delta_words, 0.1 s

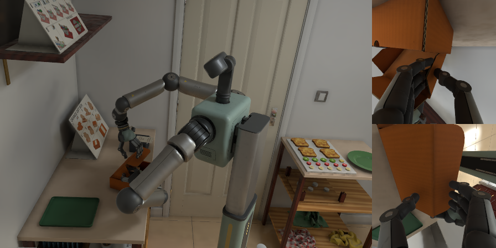R -215 938 1486, 31 93 -18, 91 -35 -21, 61, tips 0 -40 145, 23 39 147, 0 39 147, -23 38 146. L -235 1009 1405, -66 27 70, -72 3 -69, 0, tips 0 8 144, 23 -9 147, 0 -8 147, -23 -7 146. Base. Camera 1972, 4 44 90, 100 -8 0

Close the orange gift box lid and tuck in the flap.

R right 5 down 13 near 1 tipaway 0 open 1t500500500i500500500m500500500r500500500 L right 1 away 2 tipnear 1 open 1t500486494i500524485m500514493r500504499 B500500500
